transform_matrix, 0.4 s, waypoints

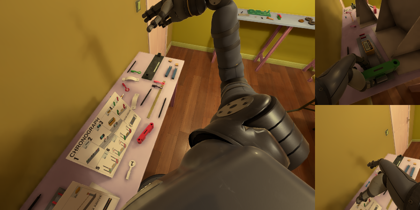R 498 -334 586, 40 76 -50, 86 -51 -8, 96, tips 15 -12 123, 23 106 124, 6 106 125, -10 39 70, -21 38 65. L 303 543 40, -37 -12 -92, -54 84 10, 38, tips 14 -20 124, 24 -73 126, 6 -73 125, -10 -40 66, -21 -39 59. Base. Head -40 54. Camera 106 -47 774, 44 -37 -81, -64 -76 0
right matrix: 0.321 0.857 0.404 0.498 0.399 -0.509 0.763 -0.334 0.859 -0.084 -0.505 0.586; gripper: 0.096; thumb: 0.015 -0.012 0.123; index: 0.023 0.106 0.124; middle: 0.006 0.106 0.125; ring: -0.010 0.039 0.070; little: -0.021 0.038 0.065
left matrix: -0.761 -0.536 -0.366 0.303 -0.533 0.838 -0.121 0.543 0.371 0.103 -0.923 0.040; gripper: 0.038; thumb: 0.014 -0.020 0.124; index: 0.024 -0.073 0.126; middle: 0.006 -0.073 0.125; ring: -0.010 -0.040 0.066; little: -0.021 -0.039 0.059
base: 0.000 0.000 0.000
head: -0.700 0.950

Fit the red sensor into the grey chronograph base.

right matrix: 0.333 0.856 0.396 0.501 0.447 -0.513 0.733 -0.325 0.830 -0.067 -0.553 0.570; gripper: 0.079; thumb: 0.015 -0.001 0.124; index: 0.024 0.090 0.126; middle: 0.006 0.094 0.125; ring: -0.010 0.040 0.066; little: -0.021 0.039 0.060
left matrix: -0.742 -0.557 -0.374 0.305 -0.552 0.824 -0.132 0.540 0.381 0.109 -0.918 0.060
